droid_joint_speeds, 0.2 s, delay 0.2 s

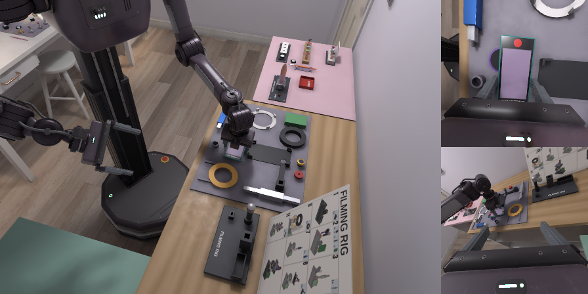R joints 96 88 -148 128 6 6 -102, 380 -164 216, 50 71 -50, 60 -70 -39, 110. L joints 14 4 -14 73 -13 -100 -36, 465 192 27, -20 21 -96, 87 49 -8, 70. Torso joints 862. Base. Camera 911 -360 833, -45 48 -75, 70 71 3

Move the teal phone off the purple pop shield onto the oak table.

[0.00, 0.00, 0.00, 0.00, 0.00, 0.00, 0.00, 0.00, 0.00, -0.04, -0.08, 0.33, -0.23, -0.26, -0.24, 0.48, 0.000, 0.000, 0.000, 0.00]
